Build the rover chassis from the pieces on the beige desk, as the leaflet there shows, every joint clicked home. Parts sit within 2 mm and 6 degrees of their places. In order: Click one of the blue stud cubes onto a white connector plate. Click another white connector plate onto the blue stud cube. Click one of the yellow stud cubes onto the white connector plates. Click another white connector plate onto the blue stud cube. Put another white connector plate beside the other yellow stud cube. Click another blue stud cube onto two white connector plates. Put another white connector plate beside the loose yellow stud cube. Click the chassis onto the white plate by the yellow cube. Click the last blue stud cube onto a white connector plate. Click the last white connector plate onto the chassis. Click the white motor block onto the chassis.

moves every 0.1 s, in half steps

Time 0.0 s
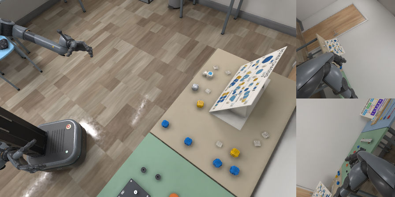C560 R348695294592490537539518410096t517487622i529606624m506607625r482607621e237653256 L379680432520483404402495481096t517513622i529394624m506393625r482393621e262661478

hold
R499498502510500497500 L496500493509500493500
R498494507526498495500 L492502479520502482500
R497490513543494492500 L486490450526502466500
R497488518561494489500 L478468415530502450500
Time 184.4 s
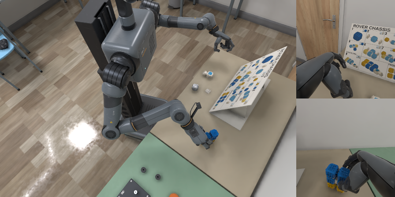C560 R545725317546588515532499405041t517517624i526574625m506574625r486543557e428712328 L592725454495574433400500507022t517480608i526427609m506456575r487460566e487704521

Rt500494500m500508500r500499505
Rt500497500r500499505
Ri500501500r500499505
Rt500501500r500499504
Rr500499503
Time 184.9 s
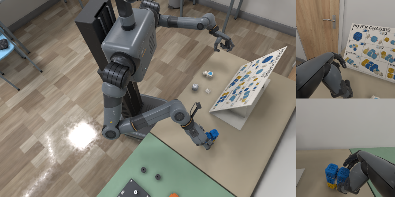C560 R545725317546588515532499405054t517512624i527582625m506582625r487541566e428712328 L592725454495574433400500507022t517480608i526427609m506456575r487460566e487704521

hold
hold
R491484496501500502500 L491506484504504499500t500501500i500499500
R477466492 L481512464510508499500
R457460481501494498500 L474514445518512497500t500501500i500499500
R439466467503484495500 L468518430524516495500
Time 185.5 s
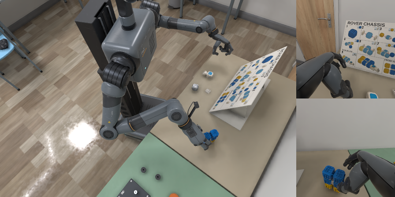C560 R541721316545588516533500406053t517512624i527582625m506582625r487540566e424710328 L589727449493578437401500511023t517481608i526426609m506456575r487460566e488704520

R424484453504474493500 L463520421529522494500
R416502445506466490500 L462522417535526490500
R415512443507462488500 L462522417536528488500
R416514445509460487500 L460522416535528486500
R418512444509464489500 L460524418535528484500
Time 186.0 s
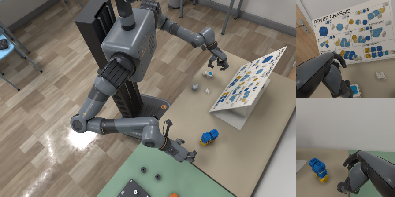C560 R518720301545582536562501422053t517512624i527582625m506582625r487540566e395691332 L578734426490595470407501536024t517481608i526426609m506456575r487460566e501707515

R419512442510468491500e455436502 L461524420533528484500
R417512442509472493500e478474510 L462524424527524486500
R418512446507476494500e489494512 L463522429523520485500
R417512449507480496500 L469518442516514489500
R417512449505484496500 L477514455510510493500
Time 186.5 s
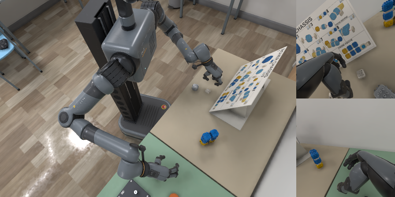C560 R495722286539576552579500439053t517512624i527582625m506582625r487540566e388682333 L569740407499600495416502555024t517481608i526426609m506456575r487460566e512711503

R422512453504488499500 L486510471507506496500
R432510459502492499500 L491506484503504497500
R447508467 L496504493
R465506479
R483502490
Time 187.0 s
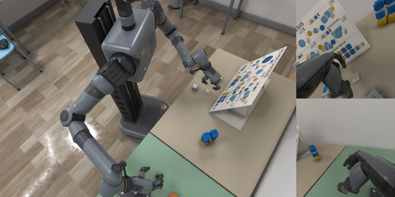C560 R479724276537575555583500444053t517512624i527582625m506582625r487540566e389684334 L567742403501600499418502558024t517481608i526426609m506456575r487460566e513712499

hold
R500500500 L500500500
hold
hold
L497510497
L493522496
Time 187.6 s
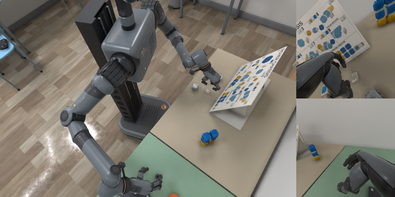C560 R478724275537575555583500444053t517512624i527582625m506582625r487540566e389684334 L567743402501600499418502558024t517481608i526426609m506456575r487460566e513712499

L492534494
L492540494
L495532495
L499522498
L500512500
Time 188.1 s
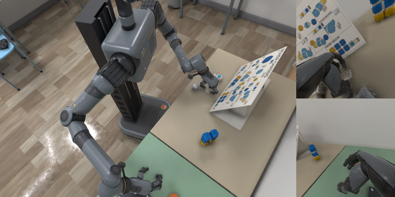C560 R478724275537575555583500444053t517512624i527582625m506582625r487540566e389684334 L565751401501600499418502558024t517481608i526426609m506456575r487460566e510714498

hold
hold
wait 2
L500504500
L500508500
L500508500
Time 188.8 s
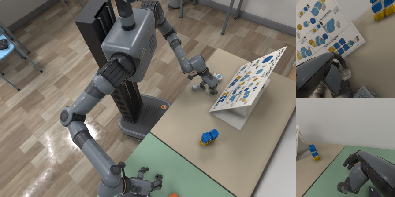C560 R478724275537575555583500444053t517512624i527582625m506582625r487540566e389684334 L565752401501600499418502558024t517481608i526426609m506456575r487460566e510714498

L500508500
L500508500
L500508500
L500500500
Lt500501500
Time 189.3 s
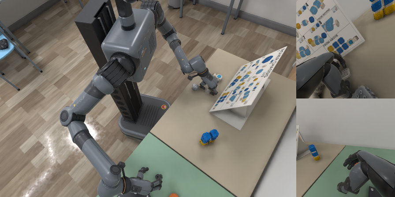C560 R478724275537575555583500444053t517512624i527582625m506582625r487540566e389684334 L565753401501600499418502558023t517481608i526426609m506456575r487460566e509714498

hold
hold
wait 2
L501500502t500497500i499503500
Lt500495500i499505500
hold
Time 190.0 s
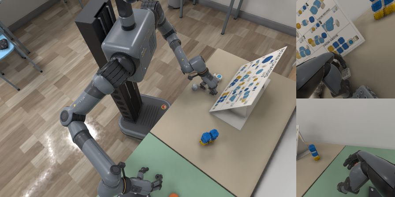C560 R478724275537575555583500444053t517512624i527582625m506582625r487540566e389684334 L565753401501600499418502558019t517479607i526430609m506456575r487460566e509714498

Lt500497500i499505500
Lt500498500i499505500
Lt500498500i499505500
Lt500497500i499505500
Lt500501500i500501500
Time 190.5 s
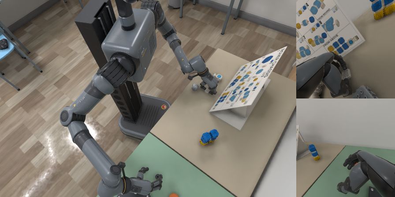C560 R478724275537575555583500444053t517512624i527582625m506582625r487540566e389684334 L565753401501600499418502558013t517476608i525436609m506456575r487460566e509714498

L500502500t501498499i500502498m500500499r500500499
L500504500t501495498i500505497m500500497r500500497
L500504500t501493498i500506497
L500506500t501497499i500504499m500500497r500500497
L500508500501500502500t501500500i500502500m500500497r500500497
Lm500500497
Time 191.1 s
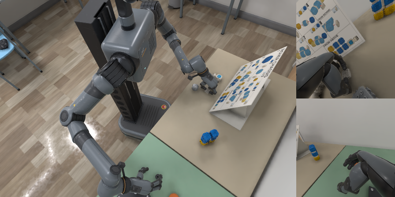C560 R478724275537575555583500444053t517512624i527582625m506582625r487540566e389684334 L565753401501600498418502558011t518473607i525436608m506456571r487459562e509714498

Lm500500497r500499498
hold
hold
L501496502
L500488500
L498466486t500497500i500504500m500500501r500500501
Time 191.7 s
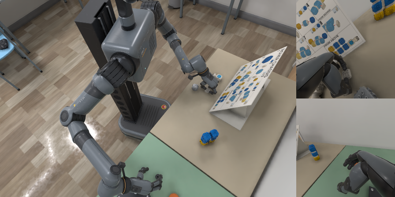C560 R478725275537575555583500444053t517512624i527582625m506582625r487540566e389684334 L565752401501600499418501558011t518474607i525437608m506456568r487459560e510714498

L497444468t499497499
L497432445i500504499
L496428426500502500500t500497499i500505498
L496430420500506500500
L496432418500508500500
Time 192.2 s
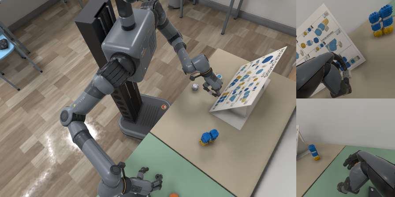C560 R478724275537575555583500444053t517512624i527582625m506582625r487540566e388684334 L565735385501600499420501559010t517473608i525437610m506456569r487459561e520715483

L495436416500510500500
L494440412498512501500
L495448408498514501500t500495498i499506497m500500498r500500499e540470420
L494454404499518498500e542462422
L493464400499522498500t500494497i499508496m500500497r500499497e554446433
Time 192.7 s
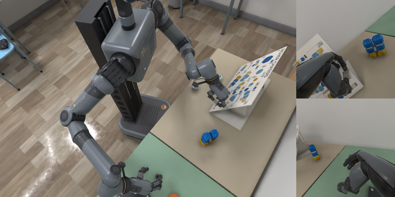C560 R478724275537575555583500444053t517512624i527582625m506582625r487540566e389684334 L564720360501600499428501569010t517473608i525437610m506456567r487459560e532708460

L494474398498522499500e565428442
L493486396498522501500e561416445
L493498396498524501500t501493497m500499498r500500498e548416441
L495504402496522499500e521436436
L497508409496518499500
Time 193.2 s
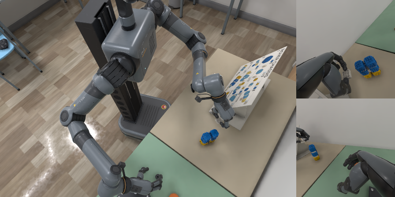C560 R478724275537575555583500444053t517512624i527582625m506582625r487540566e388684334 L562716332501600498444502583010t516473608i525437610m506455564r486458557e545687442

L496512428498512501500
L497514447498508501500
L500514471
L502514491
hold
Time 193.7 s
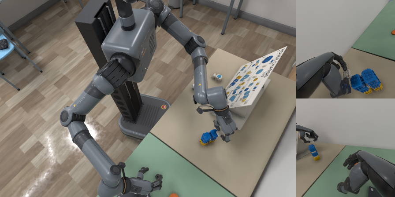C560 R478725275537575555583500444053t517512624i527582625m506582625r487540566e388684334 L562720320501600498449502586010t516473608i525437610m506455564r486458557e541683432

hold
hold
L500502500
hold
hold
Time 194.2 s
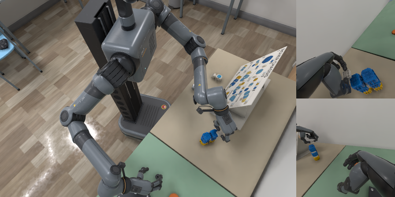C560 R478725275537575555583500444053t517512624i527582625m506582625r487540566e389684334 L562720320501600497449503586010t516473608i525437610m506455564r486458557e541684432

hold
L495498504498500501500
L488496508499500502500
L480494512499500504500
L479496512498498507500
L484506509
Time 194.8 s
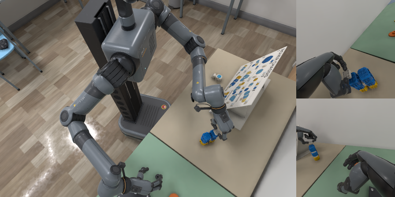C560 R478724275537575555583500444053t517512624i527582625m506582625r487540566e389684334 L558720322497600496449502586010t516473608i525437610m506455564r486458557e541686434

L493512504499498504500
L499512502
hold
L500502500
hold
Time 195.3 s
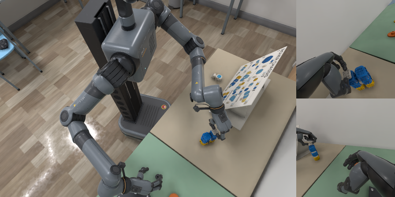C560 R478724275537575555583500444053t517512624i527582625m506582625r487540566e389684334 L557722322496600495448502585010t516473608i525437610m506455564r486458557e541687435

L500500500
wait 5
L501502502
L501504502498498501500
L500504500
L500506500500500500500
L498506501
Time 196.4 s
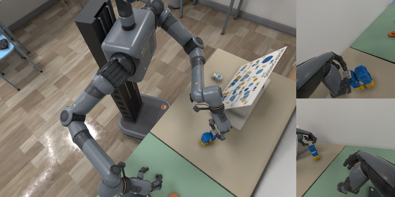C560 R478724275537575555583500444053t517512624i527582625m506582625r487540566e389684334 L557723322496600494447502585010t516473608i525437610m506455564r486458557e540688436

L498506501
L501510502
L501512502
L501514502
L500514500t502494497i499509495r500499500
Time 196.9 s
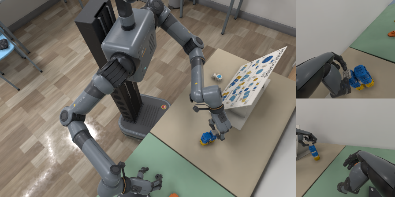C560 R478724275537575555583500444053t517512624i527582625m506582625r487540566e389684334 L557723322496600494447503585010t516473608i525437609m506455564r486458557e540688436

L500516500
L501518502
L501518502
L500520500
L500524500
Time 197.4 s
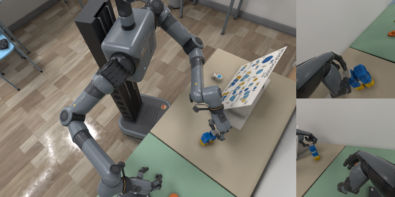C560 R478724276537575555583500444053t517512624i527582625m506582625r487540566e389684334 L557724322496600494447503585010t517472607i525436609m506455564r486457557e540689436

L500502500
hold
L502504499500500500500
hold
hold
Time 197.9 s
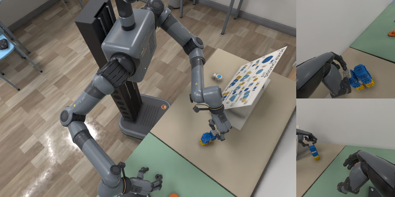C560 R478724275537575555583500444053t517512624i527582625m506582625r487540566e389684334 L557724322496600494447503585010t517472607i525437609m506455564r486457557e540689436

hold
hold
Lt501497499i500505498
Lt500500501i500501500
Lt500501500i500499500
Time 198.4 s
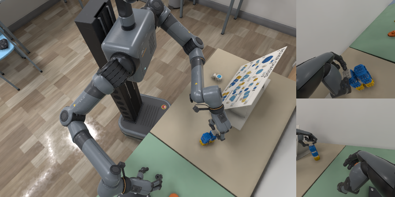C560 R478724275537575555583500444053t517512624i527582625m506582625r487540566e389684334 L557724322496600494447503585010t517472607i525436609m506455564r486457557e540689436

Lt500502500i500498500
Lt500503500i500497500
Lt500504500i500497500
Lt500508502i501492500m500501504r500502504
Lt501507501m500500506r500503506
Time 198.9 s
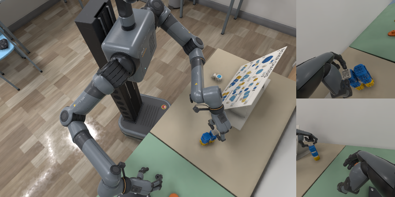C560 R478724275537575555583500444053t517512624i527582625m506582625r487540566e389684334 L557724322496600494447502585021t517480608i526429609m506456566r487458559e540689436

Lt500502500i500496500m500500506r500502507
Lt500499499m500500506r500501505
Lm500501505r500500504
hold
hold
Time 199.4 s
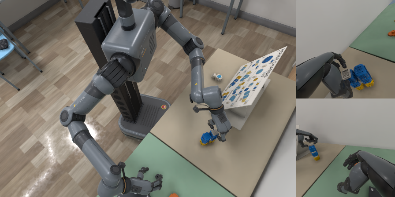C560 R478724275537575555583500444053t517512624i527582625m506582625r487540566e389684334 L557724322496600494447502585022t517480607i526427609m506456574r487460566e540689436

R515500517498498501500 L501478504m500500501
R531498537497494503500 L503456512500498500500
R547496555493490504500 L514442534499490504500e525484524
R558496567491488505500 L522436554496482507500e531488543
R567496575488486508500 L530434568494478508500
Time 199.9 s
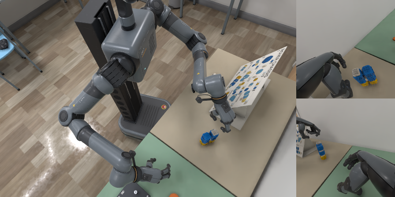C560 R489724288530579554587500451053t517512624i527582625m506582625r487540566e388683335 L560711331493599491439503580022t517480607i526427609m506456575r487460566e545686441

R568496580486484508500 L532438576493474510500
R568496580485482506500 L534444582493472512500
R570496580485482504500e515484465 L535452588493470510500
R570496580483480505500 L539464593491468511500
R571496582483478507500 L540472597489466512500
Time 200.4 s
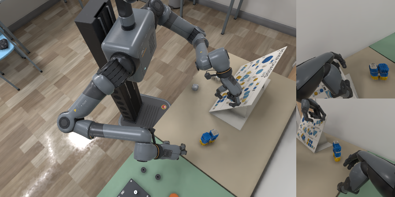C560 R507724310515588545595500467053t517512624i527582625m506582625r487540566e391679326 L569697354487597479420502559022t517480607i526427609m506456575r487460566e547691458

R571494582481478505500 L540482597488466510500
R568496580480478504500 L540488597488466510500
R560496572482478503500 L535494588490468507500e484522567
R556496565482480503500e565494442 L531498579491472507500
R546498553486484502500e563454435 L525500566493478504500
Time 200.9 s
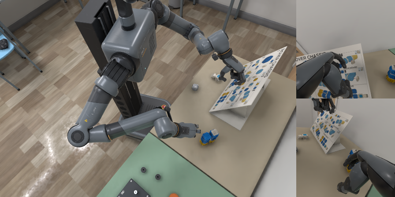C560 R524723330503595531599501487053t517512624i527582625m506582625r487540566e406678310 L578695377489593465406501534022t517480607i526427609m506456575r487460566e542698477

R528500532492490500500e544428444 L516500541495486504500
R513500515496494499500e529432463 L508502521498492501500
R507500509498496499500e524442475 L503500512498496501500
R507500510498498499500e525448478 L503500512498496501500
R510500512498498501500e528460482 L506500515498496501500
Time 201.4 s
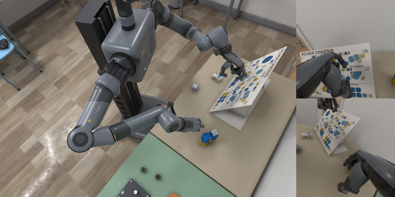C560 R528723335502596526600500492053t517512624i527582625m506582625r487540566e416661300 L580695383491592462404502527022t517480607i526427609m506456575r487460566e539700482

R512498511498496501500e529462484 L506500515498496501500
R510498512498496499500e529460486 L506500515498496501500
R510500514498496499500e532460487 L504500513498494501500
R511500516498496499500e538460489 L504500513
R509500510496496501500e535460490 L506502513500496500500
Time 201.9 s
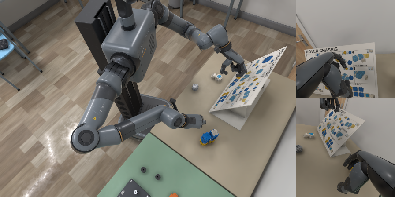C560 R530723338501597524600500496053t517512624i527582625m506582625r487540566e425650296 L582695387492591460403502523022t517480607i526427609m506456575r487460566e538701485

R515500508496496499500e513520494 L506500515498494501500
R520498513495496495500e484620511 L504500515
R514498513495498497500e469684538 L504498513498496501500
R504498513497496503500e483690563 L507498519496494501500
R524498539488486503500e541630540 L518502549492484502500
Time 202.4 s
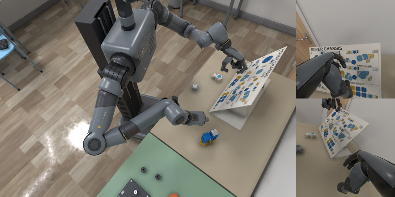C560 R533723341501598520600499499053t517512624i527582625m506582625r487540566e423680302 L583695391493590458402501519022t517480607i526427609m506456575r487460566e535701488

R553498570480476502500e599568503 L532502582488474503500
R569498582475474499500 L540502599488470501500
R570498584474474497500 L540502599488472501500
R567496583476472494500 L536500598488474501500
R565496583477472494500 L534500597489474499500
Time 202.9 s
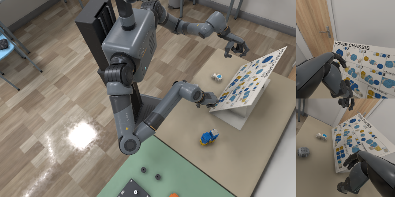C560 R550723361500600499597500523053t517512624i527582625m506582625r487540566e455694305 L593695415504585447400500493022t517480607i526427609m506456575r487460566e523705501

R565498583477472492500 L535502596489476499500
R565498583477472492500 L537500595489478499500
R565498583478472490500 L538500597491480498500e459500532
R565498581480474489500 L537502595493482498500
R564498580482474488500 L535502596493482498500
